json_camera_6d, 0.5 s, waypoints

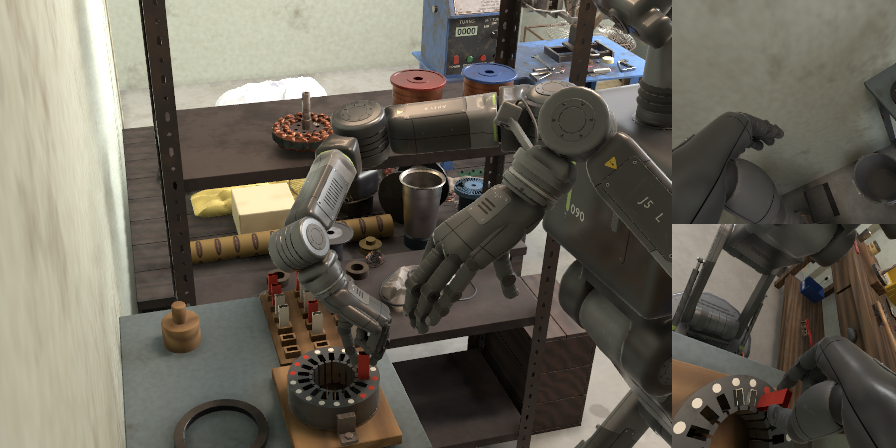R 44 212 1346, -3 93 38, 100 6 -7, 5, tips 15 34 124, 15 62 125, 7 45 63, -10 43 55, -22 42 51. L 137 82 918, 0 86 50, 94 -17 29, 96, tips 15 12 123, 21 -106 124, 4 -106 125, -13 -107 122, -28 -104 102. Camera 964, 0 -86 -50
{"right": {"position": [0.044, 0.212, 1.346], "rotation": [0.085, -0.372, 0.924, 0.996, 0.061, -0.068], "gripper": 0.005, "thumb": [0.015, 0.034, 0.124], "index": [0.015, 0.062, 0.125], "middle": [0.007, 0.045, 0.063], "ring": [-0.010, 0.043, 0.055], "little": [-0.022, 0.042, 0.051]}, "left": {"position": [0.137, 0.082, 0.918], "rotation": [-0.339, -0.471, 0.814, 0.941, -0.173, 0.292], "gripper": 0.096, "thumb": [0.015, 0.012, 0.123], "index": [0.021, -0.106, 0.124], "middle": [0.004, -0.106, 0.125], "ring": [-0.013, -0.107, 0.122], "little": [-0.028, -0.104, 0.102]}}

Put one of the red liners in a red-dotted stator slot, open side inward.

{"right": {"position": [0.045, 0.224, 1.352], "rotation": [0.086, -0.372, 0.924, 0.996, 0.060, -0.068], "gripper": 0.000, "thumb": [0.016, 0.042, 0.122], "index": [0.016, 0.054, 0.122], "middle": [0.007, 0.045, 0.063], "ring": [-0.010, 0.043, 0.055], "little": [-0.022, 0.042, 0.051]}, "left": {"position": [0.137, 0.082, 0.917], "rotation": [-0.339, -0.472, 0.814, 0.941, -0.173, 0.291], "gripper": 0.096, "thumb": [0.015, 0.012, 0.123], "index": [0.021, -0.106, 0.124], "middle": [0.004, -0.106, 0.125], "ring": [-0.013, -0.107, 0.122], "little": [-0.028, -0.104, 0.102]}}
